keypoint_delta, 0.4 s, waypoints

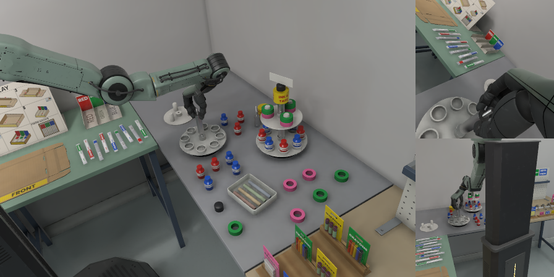R -145 733 1088, -1 100 0, -73 0 68, 15, tips 20 37 148, 31 72 150, 8 71 149, -13 52 67. Base. Camera 893, -9 62 78, 99 14 0

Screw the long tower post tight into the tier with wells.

R500508500489501509510501489t503524492i498487495m499489495r500500500 B500500500
